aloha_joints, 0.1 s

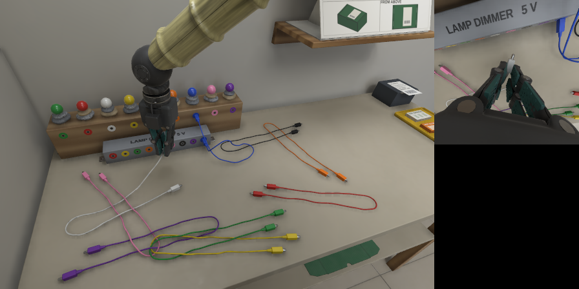R joints 131 29 17 92 -44 -50 81, 804 -345 901, -1 -1 -100, -86 -51 1, 11. Torso joints 596. Base. Camera 371 -55 1351, 48 -58 -66, -75 -66 4
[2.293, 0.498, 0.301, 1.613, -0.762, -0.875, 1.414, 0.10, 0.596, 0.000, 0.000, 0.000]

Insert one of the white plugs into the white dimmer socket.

[2.236, 0.538, 0.383, 1.551, -0.832, -0.933, 1.098, 0.00, 0.598, 0.000, 0.000, 0.000]
